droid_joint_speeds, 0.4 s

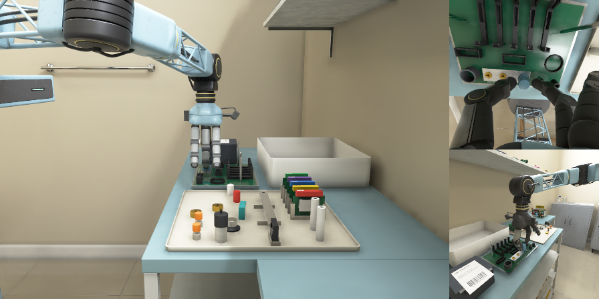R joints 27 89 79 107 87 -82 -18, 643 241 63, 1 -4 -100, 16 -99 4, 30, tips 0 -28 176, 30 123 159, 0 25 178, -30 124 157. Torso joints 603. Camera 830 -856 321, -12 97 -20, 99 12 0

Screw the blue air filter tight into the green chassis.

[0.01, -0.01, -0.01, 0.02, -0.01, 0.04, -0.44, 0.80, 0.000, 0.000, 0.000, 0.000, 0.000, 0.000, 0.000, 0.000, 0.000, 0.000, 0.000, 0.000, 0.002]
